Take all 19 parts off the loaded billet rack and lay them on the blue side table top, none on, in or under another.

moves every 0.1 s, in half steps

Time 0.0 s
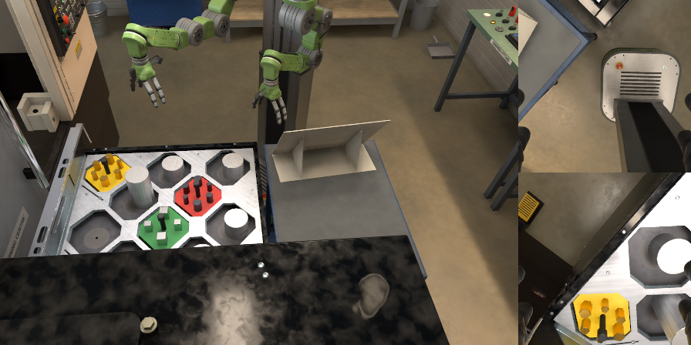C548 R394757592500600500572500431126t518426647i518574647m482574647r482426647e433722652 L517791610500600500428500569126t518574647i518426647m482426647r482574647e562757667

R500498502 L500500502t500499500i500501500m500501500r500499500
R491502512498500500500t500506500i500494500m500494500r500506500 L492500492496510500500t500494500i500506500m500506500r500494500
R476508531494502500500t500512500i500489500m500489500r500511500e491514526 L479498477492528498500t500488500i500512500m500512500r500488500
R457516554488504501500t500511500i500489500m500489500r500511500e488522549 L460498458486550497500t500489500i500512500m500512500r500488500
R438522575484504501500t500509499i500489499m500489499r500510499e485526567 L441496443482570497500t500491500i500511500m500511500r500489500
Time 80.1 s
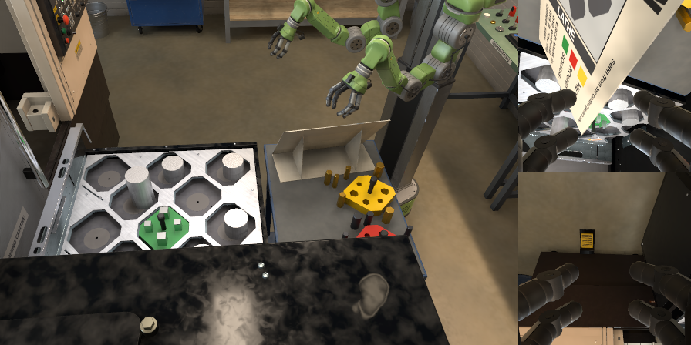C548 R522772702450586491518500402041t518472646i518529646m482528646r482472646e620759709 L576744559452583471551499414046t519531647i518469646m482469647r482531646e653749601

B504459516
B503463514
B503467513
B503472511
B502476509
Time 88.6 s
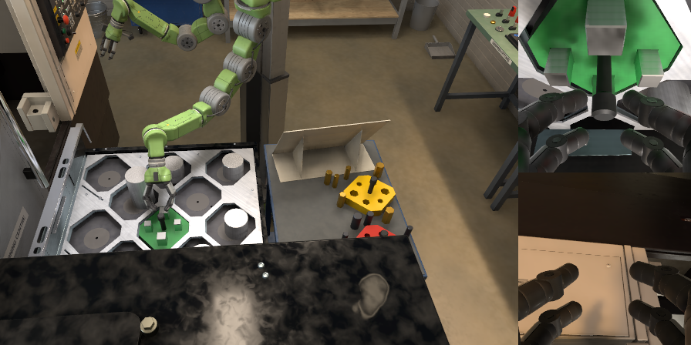C548 R325772691451586488524500403041t518472646i518529646m482528646r482472646e421759707 L417803483506578437600498508029t519523647i518477646m482478647r482523646e462757584

L507542448i500498501
L504528467m500499500
L503512487
L501502498
hold
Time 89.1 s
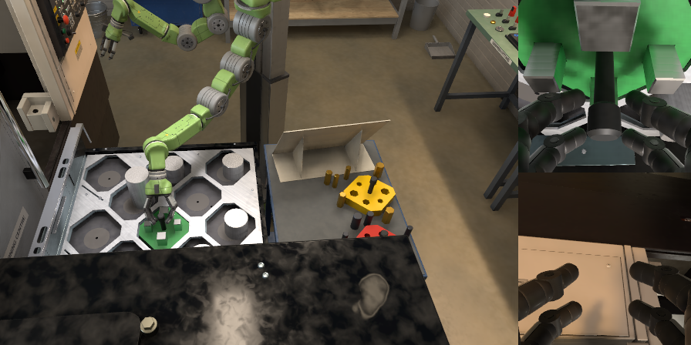C548 R325772692451586488524500403041t518472646i518529646m482528646r482472646e421759707 L417809477506577437600499508032t519524647i518476647m482476647r482523646e460753578

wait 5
L502498501
hold
hold
L500500503t500494500i500506500m500506500r500495501
Lt500489500i500511500m500512500r500490501
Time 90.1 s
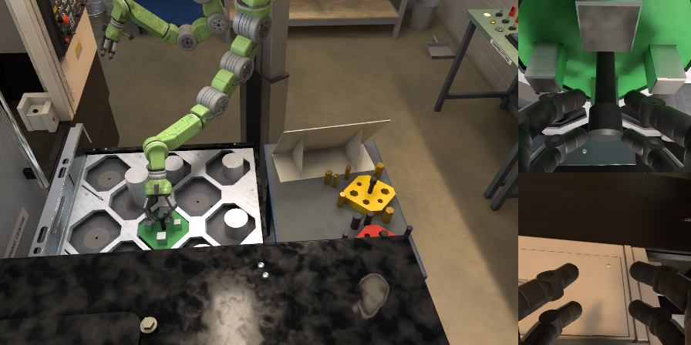C548 R325772692451586488524500403041t518472646i518529646m482528646r482472646e421759707 L417809477506577437600499508027t519521647i518479647m482479647r482522647e460753578

Lt500488500i500512500m500512500r500488500
L502496501t500495499i500507498m500507498r500493498
Lt500486493i500520490m500520490r500480490
L502496501t500476487i500533480m500531481r500469481
Lt500470482i500540473m500535475r500465476
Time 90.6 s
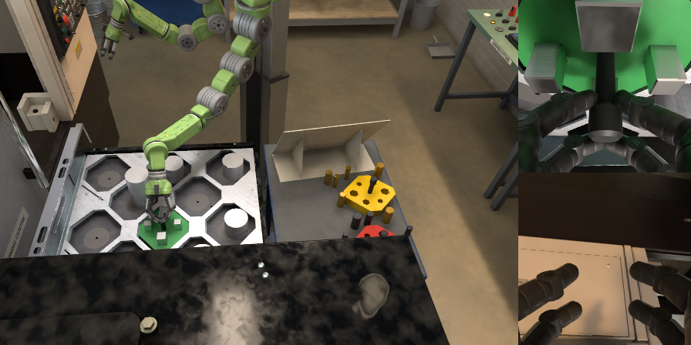C548 R325772691451586488524500403041t518472646i518529646m482528646r482472646e421759707 L417809477506577437600499508010t519514646i518487645m482495642r482505642e460753578

Lt500470482i500541472m500532477r500468477
Lt499469481i500542470m500533476r500467476
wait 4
L500492503
hold
L500490503
hold
hold
L502482504
L502470504
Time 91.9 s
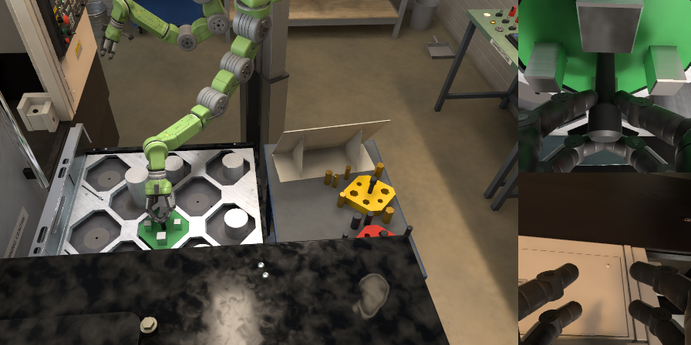C548 R325772691451586488524500403041t518472646i518529646m482528646r482472646e421759707 L417808477506577437600499508010t518513645i518487645m482496642r482505642e460754578

L500452503
L500438506
L502414507
L500398506
L500390506
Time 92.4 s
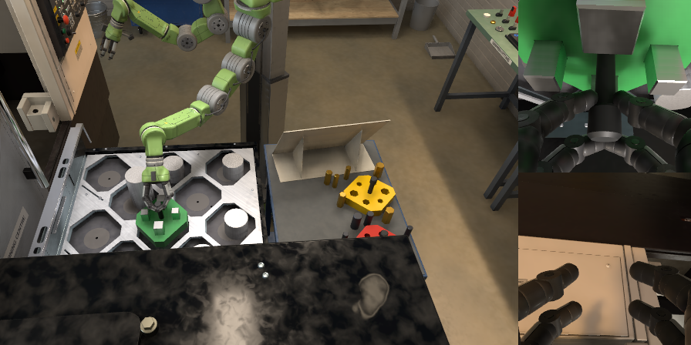C548 R325772691451586488524500403041t518472646i518529646m482528646r482472646e421759707 L417790477505577437600499507010t518513645i518487645m482496642r482505642e460751579

L500390506
Re496498499 L500390503e487468481
L500392503
L500392506
L497390510500502500500
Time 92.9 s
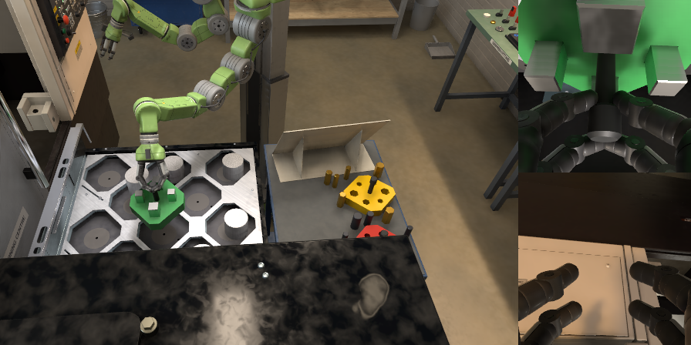C548 R325772691451586488524500403041t518472646i518529646m482528646r482472646e421759707 L417764477505577437600499507010t518513645i518487645m482496642r482505642e458743575

L484406531500510500500
L470424556500520500500
L458444574503526500500
L453454583503530500500
L450460586500532500500
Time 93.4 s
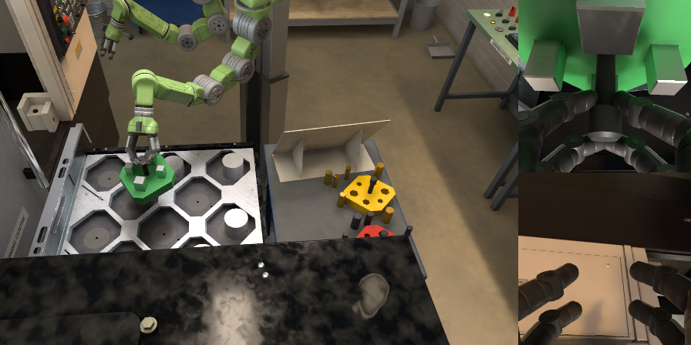C548 R325772691451586488524500403041t518472646i518529646m482528646r482472646e421759707 L407748493492577437599499486010t518513645i518487645m482496642r482505642e456741580

L449462585500532500500
L450464583501532498500
L451462585503532500500
L451462585502532501500
L451462585502532501500
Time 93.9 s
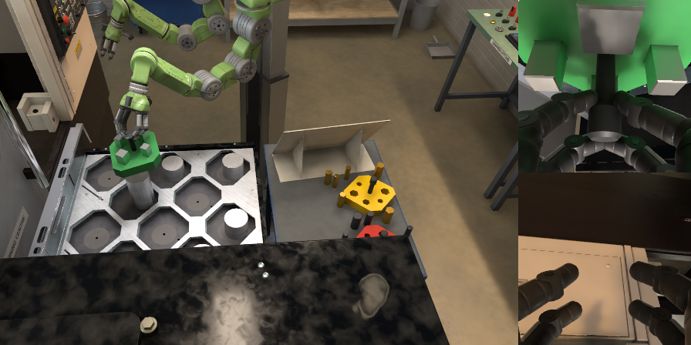C548 R325772691451586488524500403041t518472646i518529646m482528646r482472646e421759707 L393740514474577442591499458010t518513645i518487645m482496642r482505642e454742589

L451462585500532500500
L451462585501532498500
L450462586503532500500
L451464585503532500500
L451464585500534500500
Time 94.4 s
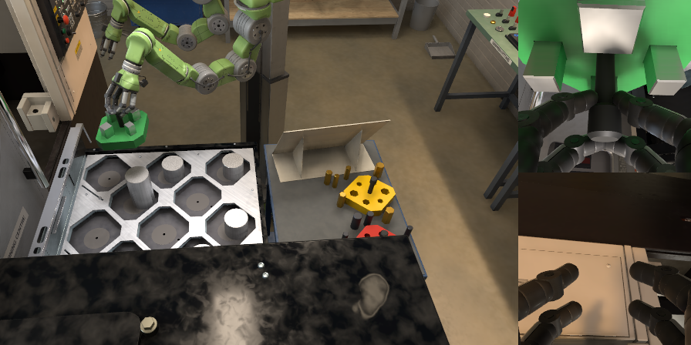C548 R325772691451586488524500403041t518472646i518529646m482528646r482472646e421759707 L379732536459577452575499434009t518513645i518487645m482496642r482505642e451739596

L453464583502532501500
L457464579503530500500
L460466571501528498500t500469481i499543470
L473474553500522500500
L484480534502514501500
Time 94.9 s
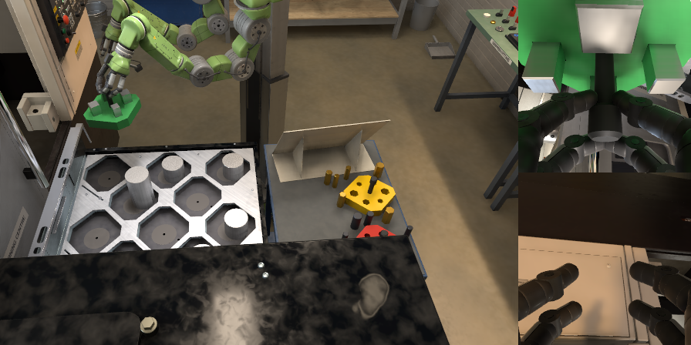C548 R325772692451586488524500403041t518472646i518529646m482528646r482472646e421759707 L368725554449577463557499418009t519513645i518487645m482496642r482505642e447734601

L497486516
hold
L506494502
hold
hold
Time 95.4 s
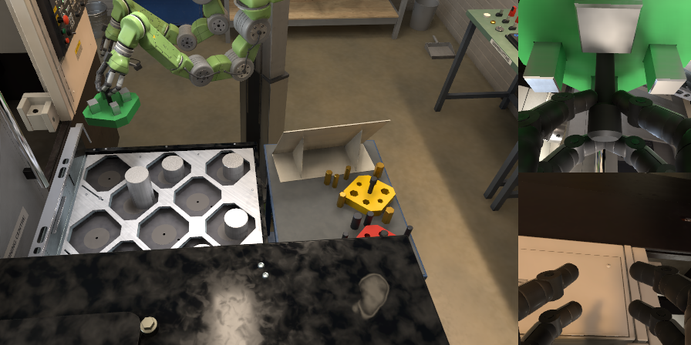C548 R325772691451586488524500403041t518472646i518529646m482528646r482472646e421759707 L368725555448578464556499417009t519513645i518487646m482496642r482505642e446734601

hold
L505494504
L506496502
Le488510495
L506494502i499543469
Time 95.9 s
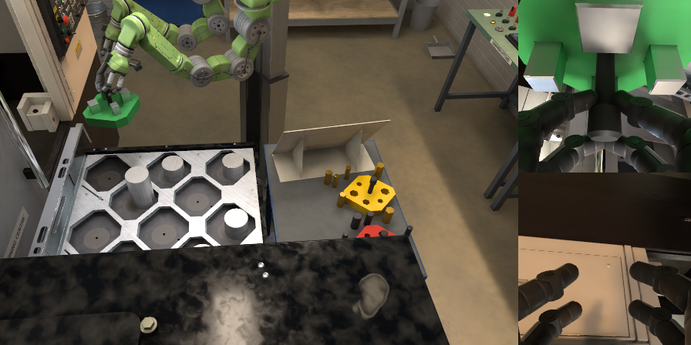C548 R325772692451586488524500403041t518472646i518529646m482528646r482472646e421759707 L368725555448577464556499417009t519513645i518487646m482496642r482505642e446735601

Li499543469
Li499543469
Li499543469 B499500500
Li499543469 B496502500
Li499543469 B492505500
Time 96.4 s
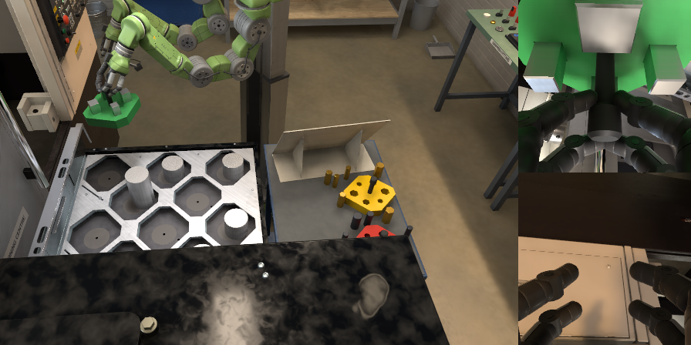C548 R325772692451586488524500403041t518472646i518529646m482528646r482472646e421759707 L368726555448578464556499417009t519513645i518487646m482496642r482505642e446735601

Li499543469 B486508500
Li499543469 B481510500
L514490502i499543469 B476513500
Li499543469 B471516500
Li499543469 B466518500
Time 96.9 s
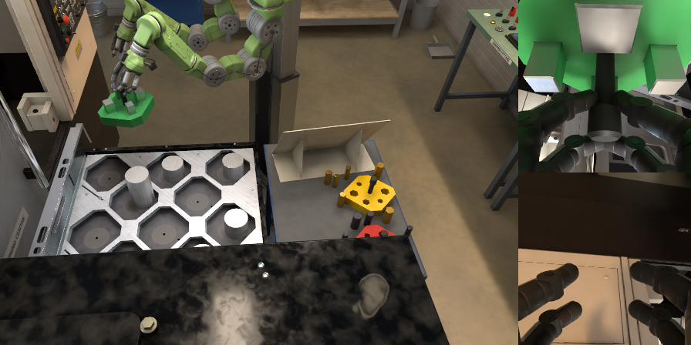C548 R340772693451586488524500403041t518472646i518529646m482528646r482472646e434759708 L383725557448578464556499417009t519513645i518487646m482496642r482505642e459735602

Li499543469 B462520500
Li499543469 B457522500
Li499543469 B453525500
Li499543469 B450527500
Li499543469 B447529500
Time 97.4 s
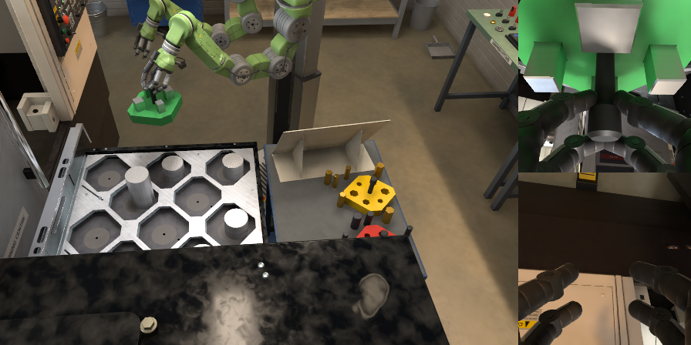C548 R367772696451586488524500403041t518472646i518529646m482528646r482472646e460759711 L410726560448578464556499417009t519513645i518487646m482496642r482505642e485735605

Li499543469 B444530500
Li499543469 B441531500
Li499543469 B439532500
Li499543469 B437534500
Li499543469 B436535500
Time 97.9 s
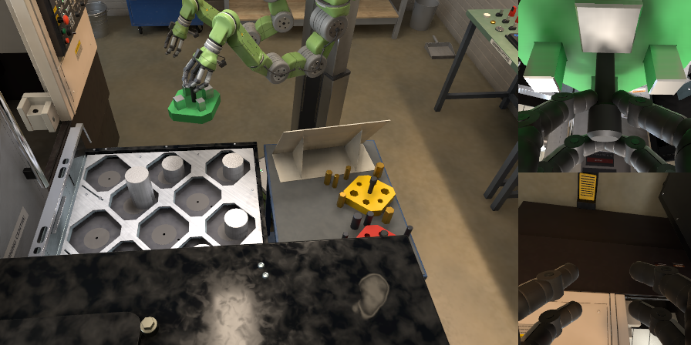C548 R404772700451586488524500403041t518472646i518529646m482528646r482472646e496759715 L446725563448578464556499417009t519513645i518487646m482496642r482505642e521735609

Li499543469 B434535500
Li499543469 B433535500
Li499543469 B434535500
Li499543469 B434536500
Li499543469 B434535500
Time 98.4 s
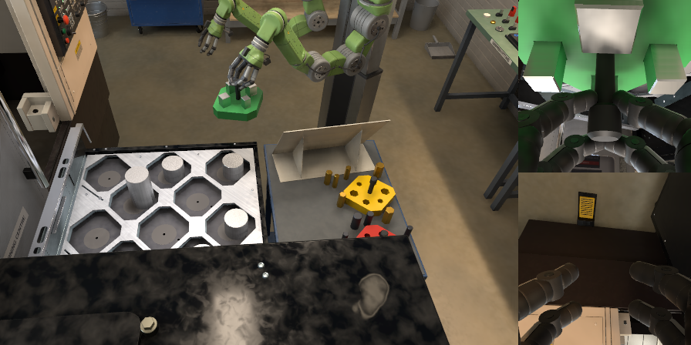C548 R444772704451586488524500403041t518472646i518529646m482528646r482472646e535759719 L487725567448577464556499417009t519513645i518487646m482496642r482505642e561735613

Li499543469 B434535500
Li499543469 B437534500
Li499543469 B439533500
Li499543469 B441532500
Li499543469 B443531500
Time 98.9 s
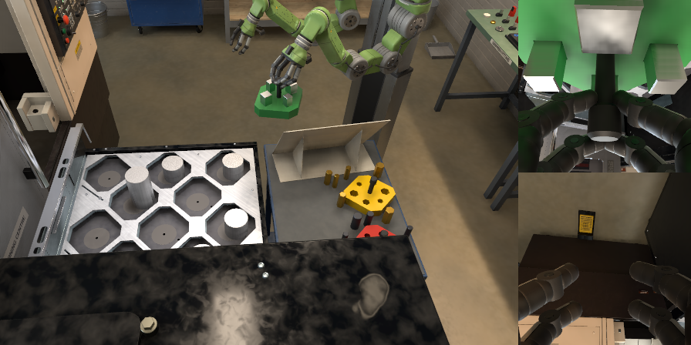C548 R481772708451586488524500403041t518472646i518529646m482528646r482472646e573759723 L524725571448577464556499417009t519513645i518487646m482496642r482505642e599735617

Li499543469 B446529500
Li499543469 B449527500
Lt500470482i499543469 B453525500
Li499543469 B457523500
Li499543469 B461521500
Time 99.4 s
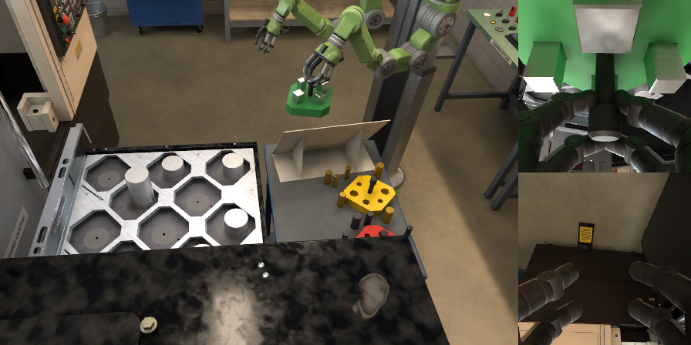C548 R510772711451586488524500403041t518472646i518529646m482528646r482472646e603759726 L553725574448577464556500417009t519513645i518487646m482496642r482505642e628735620

Li499543469 B465518500
Li499543469 B469516500
Li499543469 B474514500
B480511500
B485508500
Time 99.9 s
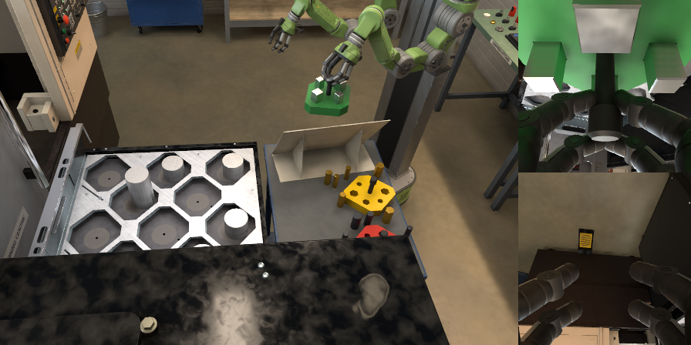C548 R526772712451586488524500403041t518472646i518529646m482528646r482472646e621759728 L569725576448577464556500417009t519513645i518487646m482496642r482505642e646735622

B490505500
B495503500
B499503499
B502506497
B503512494
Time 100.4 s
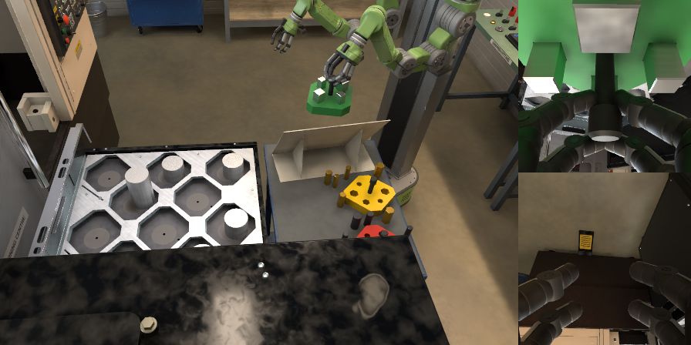C548 R528772713451586488523499403041t518472646i518529646m482528646r482472646e624759727 L570725576448578464555499417009t519513645i518487646m482496642r482505642e649735621

B504519492
B504526489
B506531486
B507537483
B508542481
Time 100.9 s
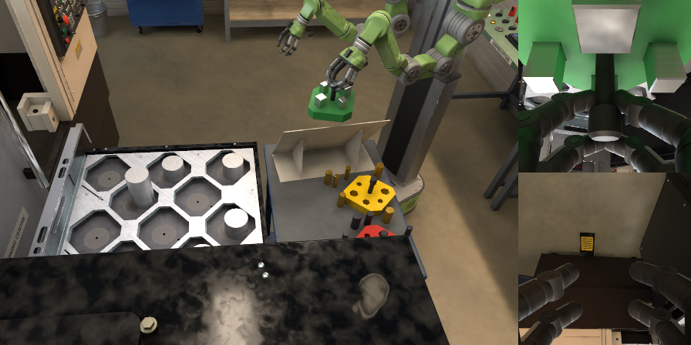C548 R536772705450586490519500402041t518472646i518529646m482528646r482472646e631759717 L571725566446577467551499414009t519513645i518487646m482496642r482505642e651735609

B509547479
B511551477
B512555475
B512558474
B513562473
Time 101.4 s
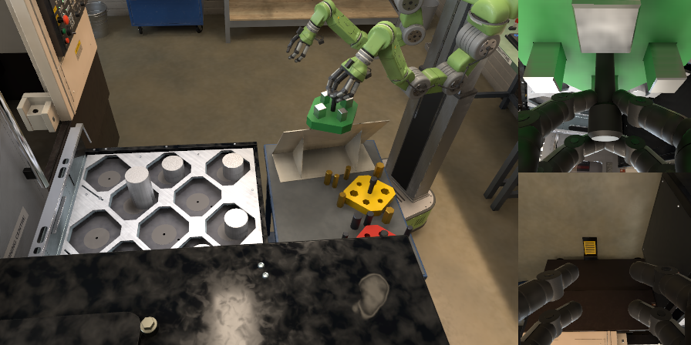C548 R547772692450586495510500400041t518472646i518529646m482528646r482472646e643759696 L570725550443578472543499410009t519513645i518487646m482496642r482505642e653735587

B513565471
B514567470
B515568469
B515569469
B514570469
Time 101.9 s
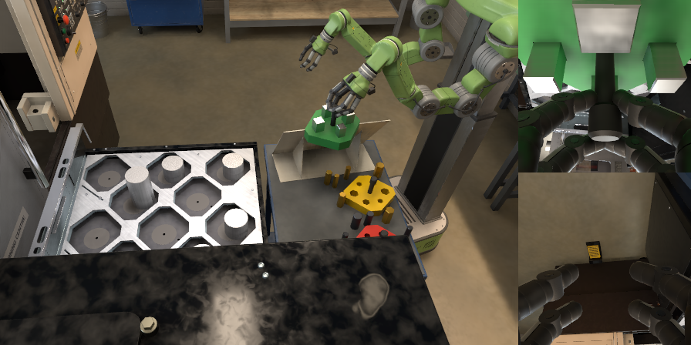C548 R560772673449586501498500400041t518472646i518529646m482528646r482472646e655759667 L566726530441578479533499406009t519513645i518487646m482496642r482505642e654735557

B514570469
B515569469
B515567469
B514566470
B513564471
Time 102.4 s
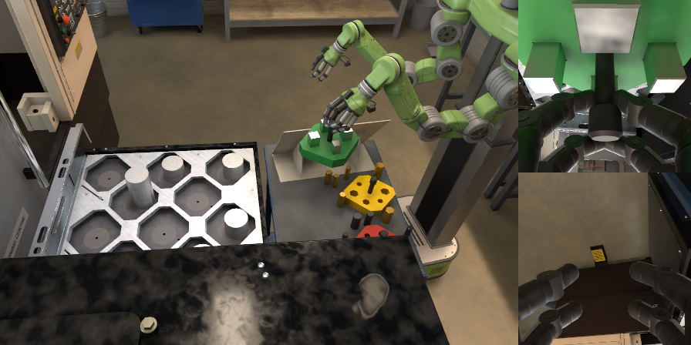C548 R571772653450586506487500401041t518472646i518529646m482528646r482472646e665759636 L561726510438578486522499402009t519513645i518487646m482496642r482505642e651735528

B513561473
B512557474
B511553476
B510550478
B509545480
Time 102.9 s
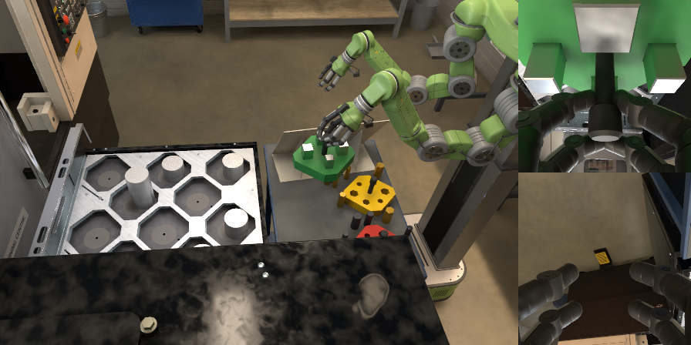C548 R577772636450586511478500402041t518472646i518529646m482528646r482472646e670759610 L555726495437578491513500401009t519513645i518487646m482496642r482505642e645735503

B508540482
B507535484
B505529487
B504523490
B503517493
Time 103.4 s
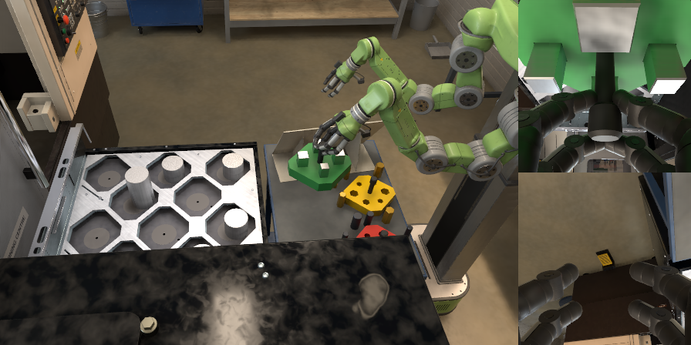C548 R581772627451586514473500404041t518472646i518529646m482528646r482472646e672759594 L551726486437578495508500400009t519513645i518487646m482496642r482505642e642735490

B502511495
hold
hold
hold
L505502505
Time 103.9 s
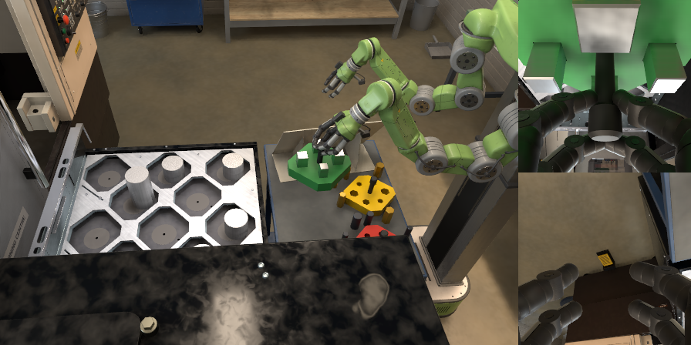C548 R581772626451586514473500404041t518472646i518529646m482528646r482472646e672759592 L550725487437577495507499400009t519513645i518487646m482496642r482505642e641735487

L506518501
L507542497
L508558500
L508574501
L507580505
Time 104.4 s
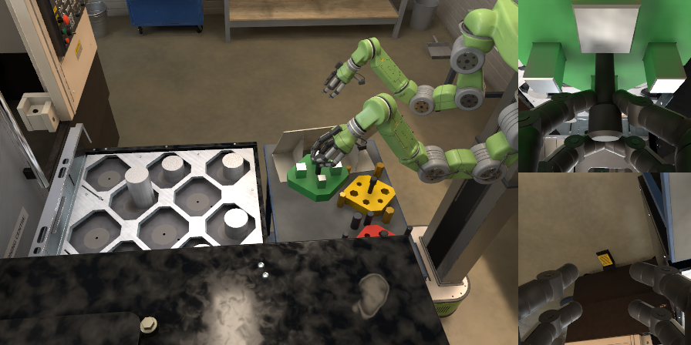C548 R581772626451586514473500404041t518472646i518529646m482528646r482472646e672759592 L551742487437578495507499400009t519513645i518487646m482496642r482505642e645744488

L507582507
L509582506
L509582504
L507584503500502500500
L507580503
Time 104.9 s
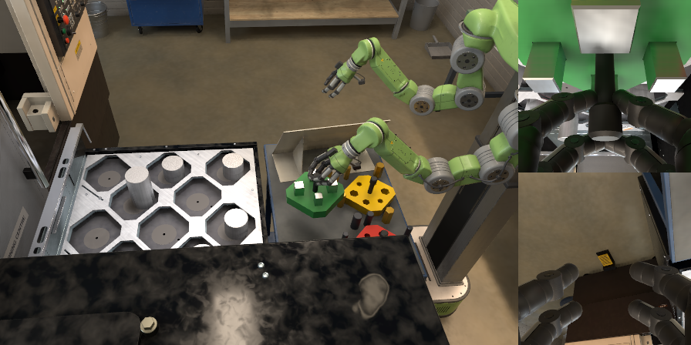C548 R581772626451586514473500404041t518472646i518529646m482528646r482472646e672759592 L551766488437578495507499400009t519513645i518487646m482496642r482505642e655758488

L507580503
L506578503
L506576503
L506574501
L506570501
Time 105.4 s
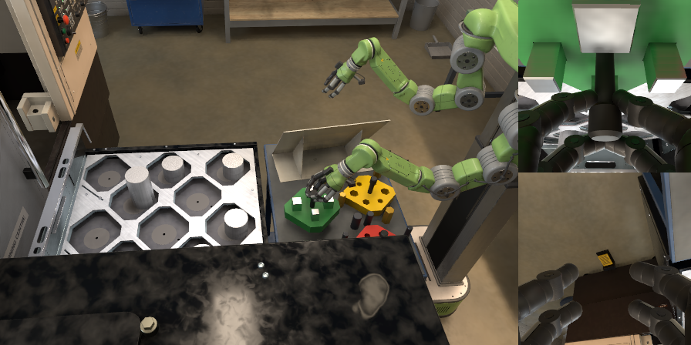C548 R581772626451586514473500404041t518472646i518529646m482528646r482472646e672759592 L551788489437578495506499400009t519513645i518487646m482496642r482505642e663767487

L506558499
L506544499
L504526501
L504516501
L504508501
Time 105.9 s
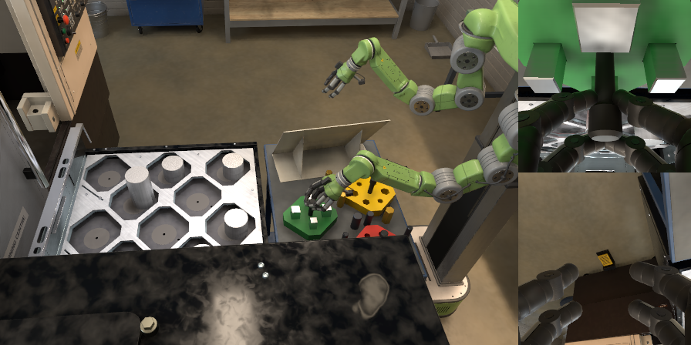C548 R581772626451586514473500404041t518472646i518529646m482528646r482472646e672759592 L552799489437577495506499400009t519513645i518487646m482496642r482505642e666770487

L506506499t499470482i501543468
L506502499
hold
hold
L504508501t500484493i501525488m500518490r500481490
Lt501500500i500501500m500501500r500499500
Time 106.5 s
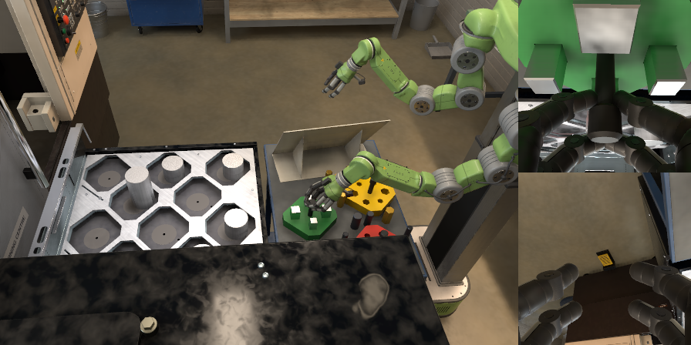C548 R581772626451586514473500404041t518472646i518529646m482528646r482472646e672759592 L552799489436577495507499400010t518513646i518487646m482495642r482506642e666770487

L504508499t500501500i500499500m500499500r500501500
L502510498t500501500i500499500m500499500r500501500
Lt500501499i500499499m500499499r500501499
Lt500502500i500498500m500498500r500502500
L502498498t500510500i500491500m500488502r500511502
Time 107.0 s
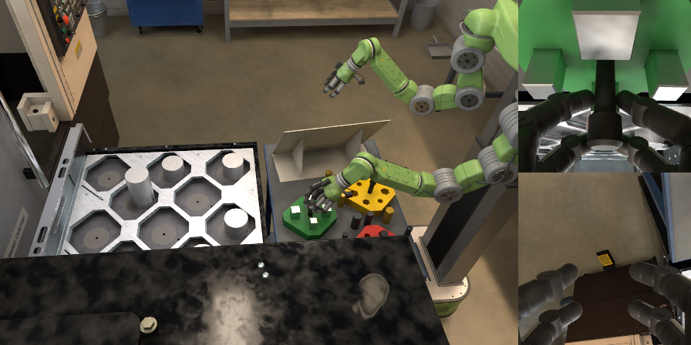C548 R581772626451586514473500404041t518472646i518529646m482528646r482472646e672759592 L552801489437578495506499400017t519516646i518484646m482492643r482509643e666770487

L504494499t500517500i500484500m500480503r500519503
Lt500519500i500481500m500475503r500524503
L502492500t500512501m500480502r500520502
L502480500
L502464500m500494500
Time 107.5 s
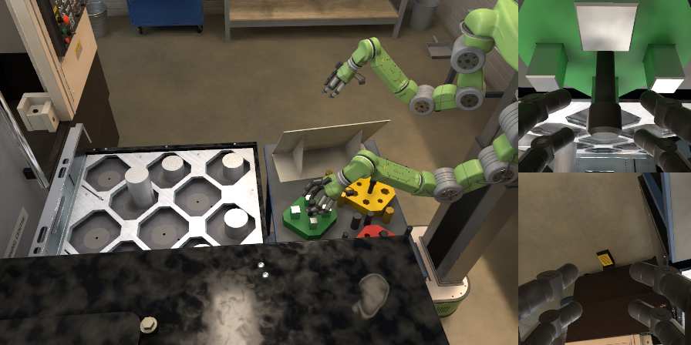C548 R581772626451586514473500404041t518472646i518529646m482528646r482472646e672759592 L552798489437578495507499400056t519536647i518464646m482465646r482535646e666770487

L502440498i500498501m500497500r500503500
L498420498
L484418497501500492500
L468430496501498482500e418444501
L450458495501498472500e398430501
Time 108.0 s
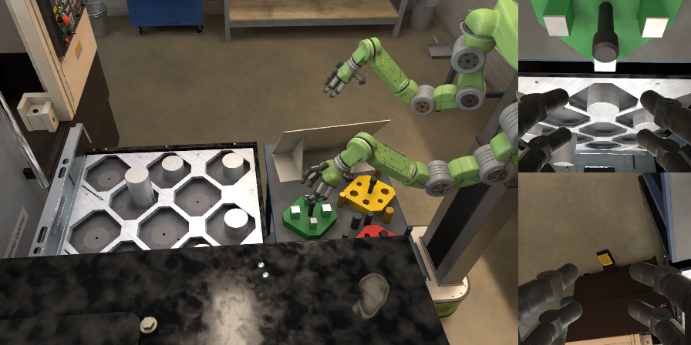C548 R581772626451586514473500404041t518472646i518529646m482528646r482472646e672759592 L547780489444582495507499400058t519536647i518463647m482463646r482537646e655762487

L440490493502498468500e394424499
L444520494504498470500
L458542494502498476500
L480544496503500486500
L498536498
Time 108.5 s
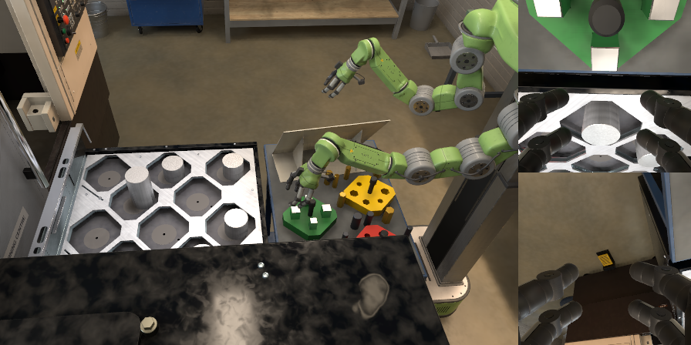C548 R581772626451586514473500404041t518472646i518529646m482528646r482472646e672759592 L536788488463593497508500400058t519536647i518463647m482463646r482537646e635747487

L506522499
hold
hold
L500500500
L500504500t500497500i500503500m500503500r500497500
